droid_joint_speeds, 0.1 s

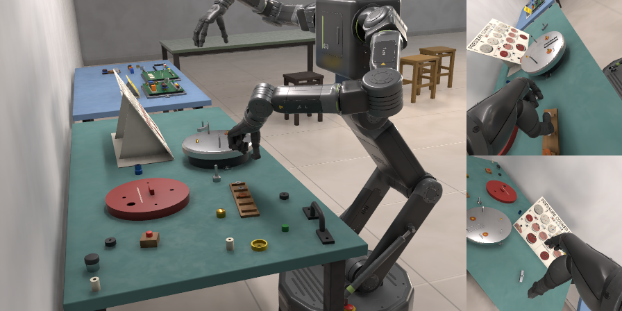R joints 73 83 -47 119 91 -78 16, 393 -346 358, 0 0 -100, 94 34 0, 96, tips 15 -12 123, 21 106 124, 4 106 125, -13 107 122, -28 104 102. L joints 50 56 -62 97 93 -58 -45, 439 217 89, 0 0 -100, -29 96 0, 18, tips 17 -23 107, 17 -70 107, 6 -43 74, -10 -40 66, -21 -39 59. Torso joints 351. Base. Camera 840 1575 609, -24 -91 -34, -96 27 -5

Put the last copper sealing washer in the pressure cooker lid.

[0.00, 0.00, 0.00, 0.00, 0.00, 0.00, 0.00, 0.00, 0.000, 0.000, 0.000, 0.000, 0.000, 0.000, 0.000, 0.000, 0.000, 0.000, 0.000, 0.000, 0.000, 0.000, 0.000, 0.01, -0.09, 0.17, -0.87, 0.44, -0.37, -1.03, 0.81, 0.000, 0.000, 0.000, 0.000, 0.000, 0.000, 0.000, 0.000, 0.000, 0.000, 0.000, 0.000, 0.000, 0.000, 0.000, 0.000, 0.000, 0.000, 0.00]
